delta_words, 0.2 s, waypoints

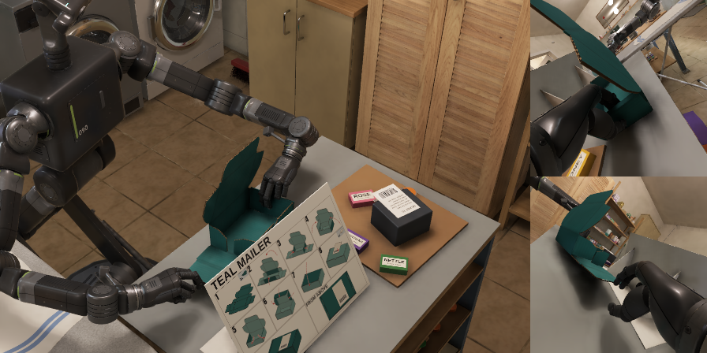R -202 1355 1128, 58 77 28, 69 -64 34, 36, tips 15 21 124, 24 72 125, 7 73 125, -10 40 66, -21 39 60. L -6 1381 1464, -18 92 -34, 48 38 79, 7, tips 15 -37 123, 24 -59 125, 6 -58 124, -10 -43 55, -22 -42 51. Base. Camera 2279, -1 66 75, 100 1 0

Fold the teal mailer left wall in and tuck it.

R down 23 away 2 cw 1 tipright 1t500500500i500500500r500500500l500500500 L right 2 down 5 away 4 tipnear 6 tipleft 4 close 7t505473488i497511496m500512494r500500500l501500500 B500500500
